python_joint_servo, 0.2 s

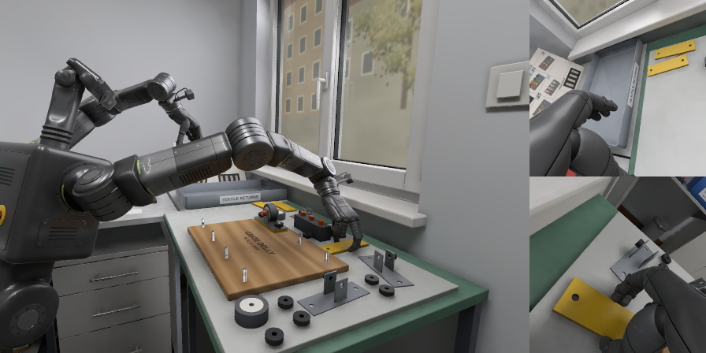R joints -38 131 19 57 100 -86 117, 524 -647 26, 0 0 -100, -55 -83 0, 47, tips 14 16 124, 24 76 125, 6 79 125, -10 41 59, -21 41 53. L joints 146 4 -84 83 91 -96 80, 497 -86 278, 0 0 -100, -100 0 0, 96, tips 15 12 123, 21 -106 124, 4 -106 125, -13 -107 122, -28 -104 102. Torso joints 103. Base. Camera -258 -816 335, 86 48 -15, 49 -87 2
right.servo_j([-0.666, 2.293, 0.337, 0.987, 1.740, -1.497, 2.038])
right.gripper.move(0.047)
right.move_thumb(0.014, 0.016, 0.124)
right.move_index(0.024, 0.076, 0.125)
right.move_middle(0.006, 0.079, 0.125)
right.move_ring(-0.010, 0.041, 0.059)
right.move_little(-0.021, 0.041, 0.053)
left.servo_j([2.543, 0.062, -1.468, 1.451, 1.582, -1.677, 1.392])
left.gripper.move(0.096)
left.move_thumb(0.015, 0.012, 0.123)
left.move_index(0.021, -0.106, 0.124)
left.move_middle(0.004, -0.106, 0.125)
left.move_ring(-0.013, -0.107, 0.122)
left.move_little(-0.028, -0.104, 0.102)
torso.move(0.103)
base.move(0.000, 0.000, 0.000)

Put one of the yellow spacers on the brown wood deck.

right.servo_j([-0.666, 2.293, 0.336, 0.985, 1.741, -1.500, 2.035])
right.gripper.move(0.032)
right.move_thumb(0.016, 0.023, 0.123)
right.move_index(0.023, 0.071, 0.125)
right.move_middle(0.006, 0.079, 0.124)
right.move_ring(-0.010, 0.042, 0.057)
right.move_little(-0.021, 0.041, 0.052)
